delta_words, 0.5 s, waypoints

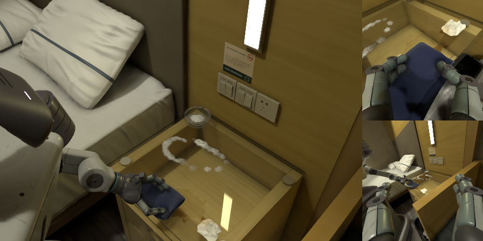R 189 589 145, -17 7 98, 97 18 16, 126, tips 0 -75 146, 12 74 147, -12 74 147. L -73 876 608, 78 62 8, 0 13 -99, 62, tips 0 38 145, 12 -39 147, -12 -42 147. Camera 904, -1 67 74, 100 1 0

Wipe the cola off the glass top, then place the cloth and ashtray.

R right 0 L right 47 down 2 near 40 tipaway 0 open 4t500506500i500500500m500503500
